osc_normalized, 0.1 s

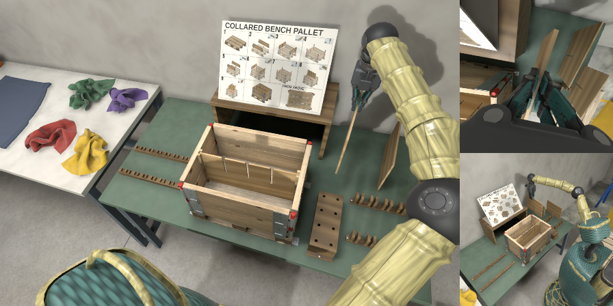R 913 -241 374, 0 -1 -100, -2 -100 1, 6. Base. Camera 136 -205 1062, 51 33 -79, 41 -90 -11

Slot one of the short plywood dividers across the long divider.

[-0.078, 0.068, 0.109, -0.006, 0.001, 0.007, 0.99, 0.000, 0.000, 0.000]
